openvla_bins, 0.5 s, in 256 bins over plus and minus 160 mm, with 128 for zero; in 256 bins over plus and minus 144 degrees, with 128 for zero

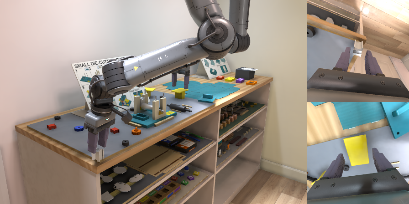R 153 -94 1595, 0 96 29, 74 20 -65, 74. L -182 142 906, -18 91 38, -49 26 -84, 40. Base. Camera 1307, 0 -96 -30

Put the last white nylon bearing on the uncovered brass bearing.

128 128 128 128 128 128 201 128 141 133 128 128 128 1 128 128 128
